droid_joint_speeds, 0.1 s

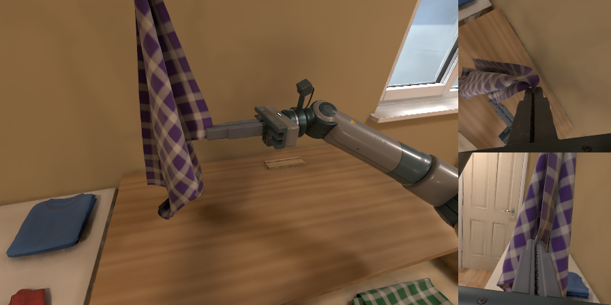R joints 74 44 -61 107 -28 45 -61, 546 -13 1201, -16 99 0, 99 16 0, 2. L joints 158 15 -108 74 -55 89 129, 553 52 1492, 57 -6 -82, 78 -25 57, 2. Torso joints 652. Base. Head -6 32. Camera 144 -10 1399, 85 -8 -53, -10 -100 0

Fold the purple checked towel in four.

[-0.02, 0.03, 0.03, 0.00, 0.01, 0.04, -0.01, 1.00, 0.00, 0.00, 0.00, 0.00, 0.00, 0.00, 0.00, 1.00, 0.000, 0.000, 0.000, 0.00, 0.00, 0.00]
